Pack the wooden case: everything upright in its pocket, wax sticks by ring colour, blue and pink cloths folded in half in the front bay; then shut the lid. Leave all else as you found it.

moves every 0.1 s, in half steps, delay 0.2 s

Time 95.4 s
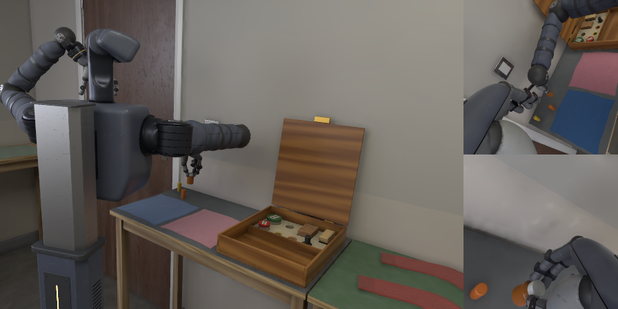C513 R462608616500600501582500557014t515532624i524561625m506560625r490542556l478542551e513553559 L372522577504600498403503474096t515512623i521394624m504394625r487393622l472396602e290529578

R572496450
R572494450t500511497r500501500
R571496448
R572498450
R572498450e542492415
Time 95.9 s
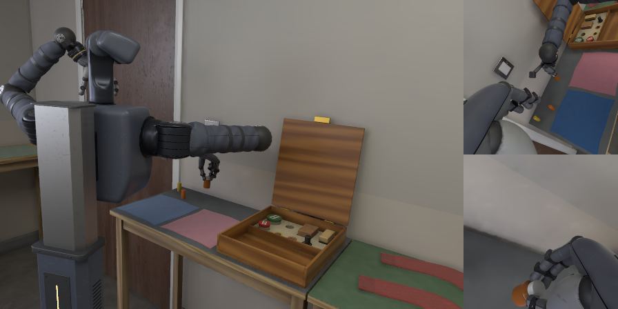C513 R482607602500600500582500557014t515532624i524561625m506560625r490543556l478542551e529551539 L373522577504600498403503474096t515512623i521394624m504394625r487393622l472396602e290529579

R572496450e538490410
R572494450e531488409
R571496448e524500403
R572496450
R573498452
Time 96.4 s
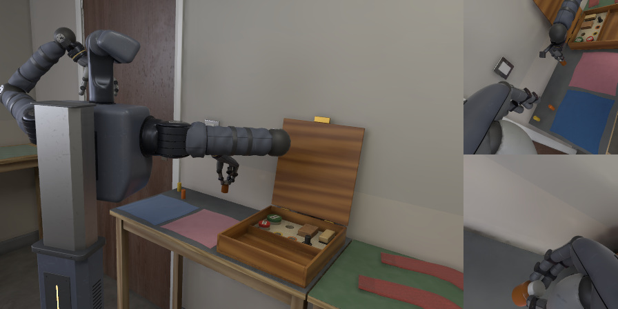C513 R502606588500600500582500557014t515532624i524561625m506560625r490543556l478542551e539550513 L373522577504600498403503474096t515512623i521394624m504394625r487393622l472396602e290529579

R571498452
R569498453
R570496455
R571498457
R570500460
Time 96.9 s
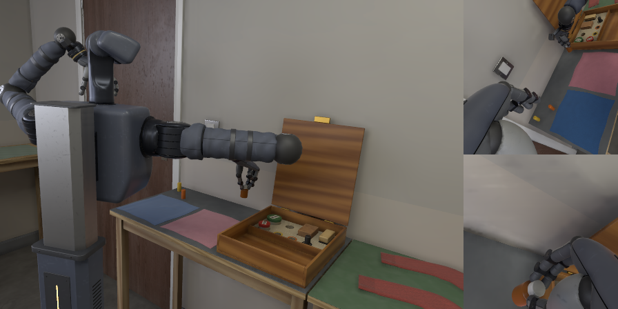C513 R521606574500600500582500557014t515532624i524561625m506560625r490543556l478542551e540549486 L373522577504600498403503474096t515512623i521394624m504394625r487393622l472396602e290529579

R569500462
R571498461
R568498460
R568500460e482500447
R568500460e480504454
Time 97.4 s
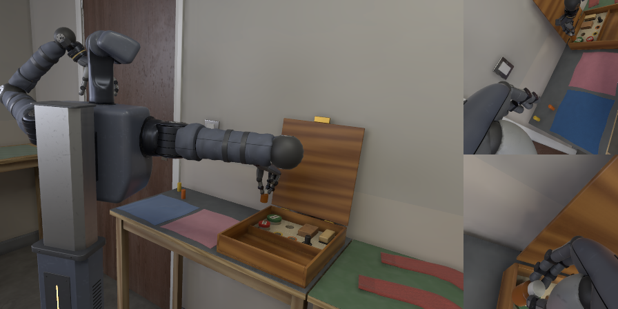C513 R541605563500600500582500557014t515532624i524561625m506560625r490543556l478542551e535547468 L373522577504600498403503474096t515512623i521394624m504394625r487393622l472396602e290529579

R569500462e482502462
R563508465
R553518471
R532528482
R512532493
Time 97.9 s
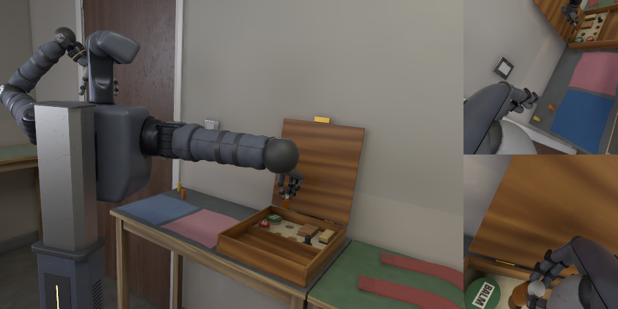C513 R559607552500600500582500557014t515532624i524561625m506560625r490543556l478542551e530547458 L373522577504600498403503474096t515512623i521394624m504394625r487393622l472396602e290529579

R501534497
R500532500
R500530500
R500526500
R498522501
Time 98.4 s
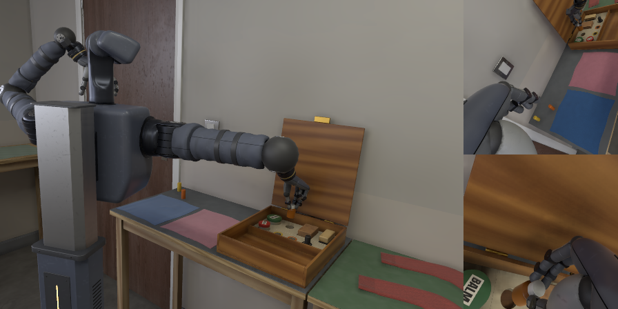C513 R562615551500600500582500557014t515532624i524561625m506560625r490543556l478542551e531546459 L373522577504600498403503474096t515512623i521394624m504394625r487393622l472396602e290529579

R498520501
R500520500
R500518500
hold
hold
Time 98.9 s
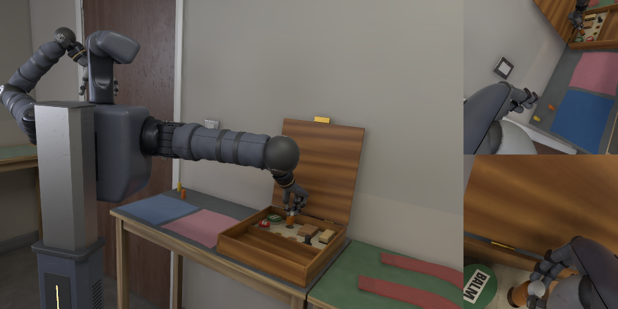C513 R562622551500600500582500557014t515532624i524561625m506560625r490543556l478542551e532546461 L373522577504600498403503474096t515512623i521394624m504394625r487393622l472396602e290529579

hold
R500500500501500497500
R500502500500500496500
R498502501500500496500
R498502501500500496500
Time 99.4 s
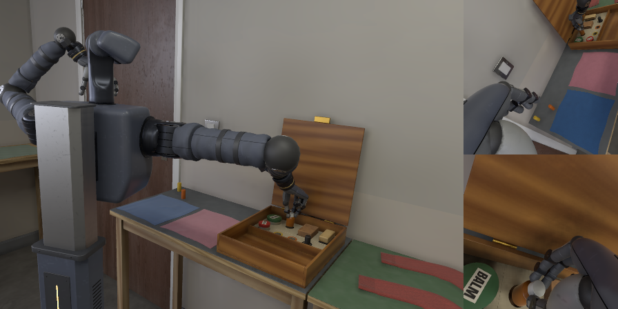C513 R562623551501600500582499557014t515532624i524561625m506560625r490543556l478542551e532546461 L373522577504600498403503474096t515512623i521394624m504394625r487393622l472396602e290529579

R497504499
R499506498499500498500
R500508500499500498500
R500508500
R500508500
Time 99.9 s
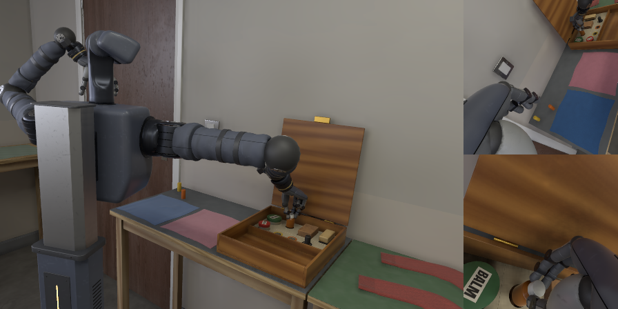C513 R561624551504600500582497557014t515532624i524561625m506560625r490543556l478542551e532546462 L373522577504600498403503474096t515512623i521394624m504394625r487393622l472396602e290529579

R500508500
R500508500
R500508500
R500508500
R500508500
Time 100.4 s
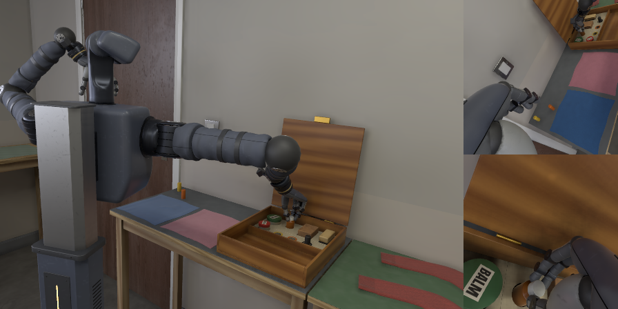C513 R561626551504600500582496557014t515532624i524561625m506560625r490543556l478542551e533546463 L373522577504600498403503474096t515512623i521394624m504394625r487393622l472396602e290529579

Rt502511497i499493498m501494497
hold
hold
Rt501508498i499495498m500496498
Rt500503499i499498499m500499499
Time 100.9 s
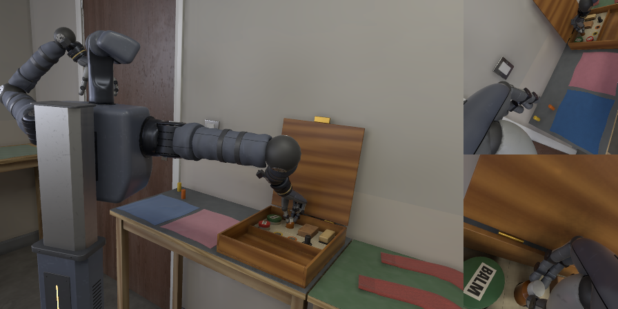C513 R561628551504600500582496557014t516531624i524560625m507560625r490543556l478542551e533547463 L373522577504600498403503474096t515512623i521394624m504394625r487393622l472396602e290529579

Rt500499500i500501500m500501500
Rt500498500i500502500m500502500
Rt500497500i500503500m499503500
Rt500496500i500504500m500504500
Ri500505500m500505500r500499502l501498502
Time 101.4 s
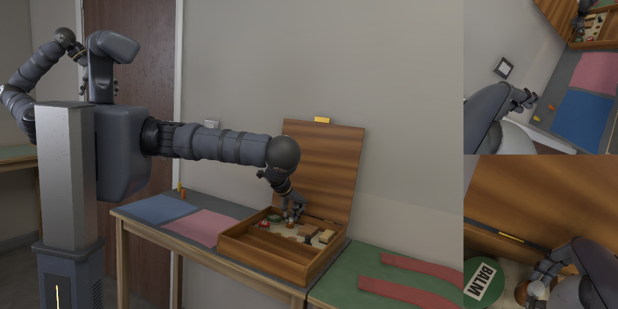C513 R561628551504600500582496557019t515529624i524563625m507562625r490543556l478542551e533547463 L373522577504600498403503474096t515512623i521394624m504394625r487393622l472396602e290529579

Rt500499500r500498506l500499502
Rr500499504l501498506
Rr500499503l500499504
Rr500500502
Rl500500502
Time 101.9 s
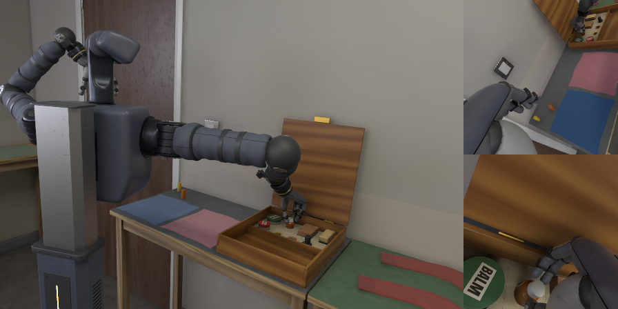C513 R561628551504600500582496557026t515526624i524568625m507567625r490541561l479540556e533547463 L373522577504600498403503474096t515512623i521394624m504394625r487393622l472396602e290529579

Rr500500502
R499498498r500500502
R499488498r500500502l500500502
R499476498r500500502
R499464498l501500501e493504483
R499458498r500499501
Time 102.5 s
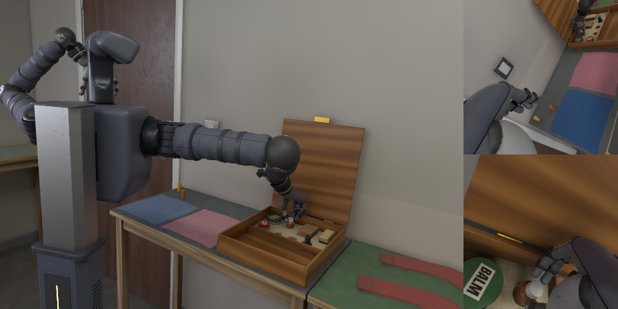C513 R561625551504600500582496557026t515526624i524568625m507567625r490541565l478539559e532546462 L373522577504600498403503474096t515512623i521394624m504394625r487393622l472396602e290529579

R497456499r500499501
R497456499
R491454504
R481454512t500499500m500501500
R460466528
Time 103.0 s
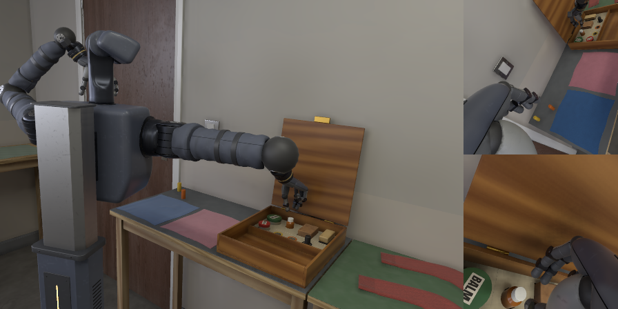C513 R560613551504600500582496557026t515526624i524568625m507567625r490540566l479540559e530546458 L373522577504600498403503474096t515512623i521394624m504394625r487393622l472396602e290529579

R437480542
R424492552
R421498555i500501500m500501500
R419500556501500502500
R419500556t500499500
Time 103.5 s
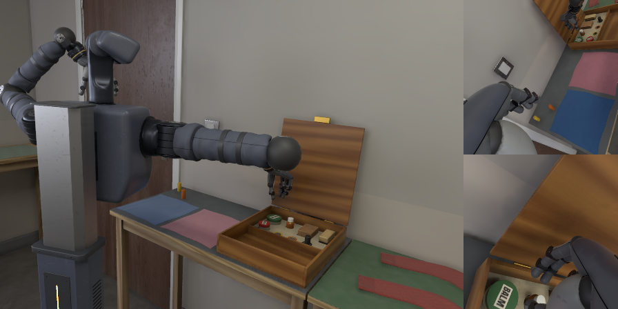C513 R544608562504600500582496557027t515526624i524568625m507568625r490540566l479540559e535547469 L373522577504600498403503474096t515512623i521394624m504394625r487393622l472396602e290529579

R419500554
R419500556i500501500m500501500
R419500556499500503500
R419500556t500499500e504502607
R419500556
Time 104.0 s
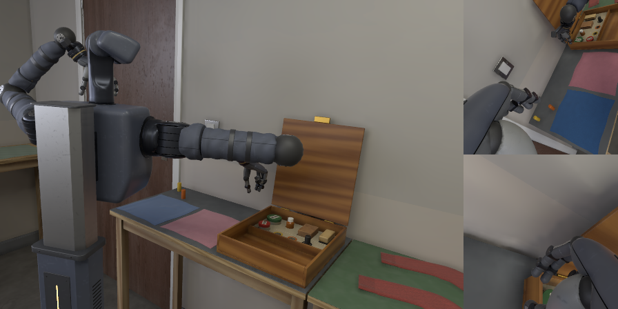C513 R521608578503600500582497557029t515525624i524569625m507569625r490540566l479540559e540550494 L373522577504600498403503474096t515512623i521394624m504394625r487393622l472396602e290529579

R419498556t500499500i500501500
R419500554
R419500554501500502500t500499500m500501500
R419500554e463500603
R419500554t500499500i500501500
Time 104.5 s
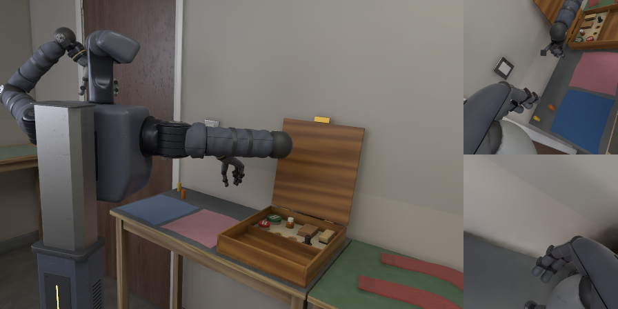C513 R499607593502600500582498557031t515524624i524570625m507570625r490540566l479540559e536552524 L373522577504600498403503474096t515512623i521394624m504394625r487393622l472396602e290529579

R419498556
R419500554t500499500m499501500
R421498555501500502500
R421498555t500499500m500501500e438504574
R419500554e431498573
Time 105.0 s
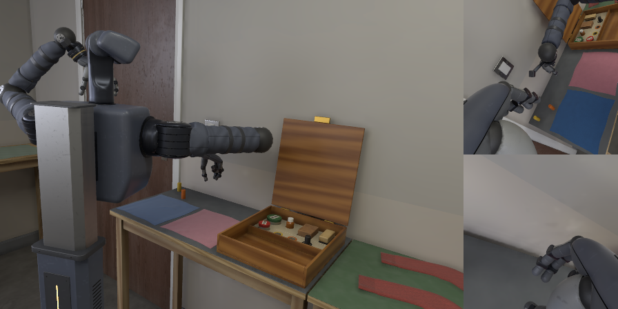C513 R477607609502600500582499557033t515523624i524571625m506571625r490540566l479540559e522553549 L372522577504600498403503474096t515512623i521394624m504394625r487393622l472396602e290529579

R419500554501500502500t500499500i500501500m500501500
R421500555
R424506552
R439522541
R458538529
